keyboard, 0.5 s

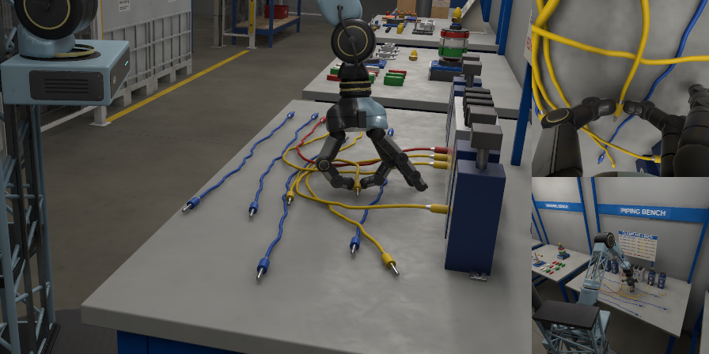R 194 440 1211, 8 98 -19, 100 -7 5, 9, tips 0 -18 157, 30 114 165, 0 14 158, -30 115 165. Base. Camera 1293, 1 33 94, 100 -4 0

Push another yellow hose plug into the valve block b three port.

> r30 x9 index 0 -12 7 middle 0 -1 1 ring 0 -8 5
